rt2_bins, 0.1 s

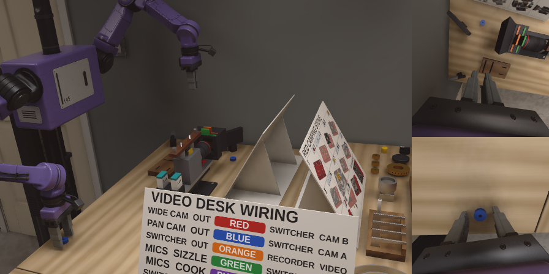R 329 -414 21, 0 -1 -100, 17 -98 1, 51. L 500 250 322, 0 0 -100, 1 -100 0, 15. Base. Camera 1199 -1226 755, -38 85 -37, 92 38 -8

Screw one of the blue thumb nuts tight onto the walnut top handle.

0 128 128 128 128 128 128 117 128 128 128 128 128 128 215 128 128 128
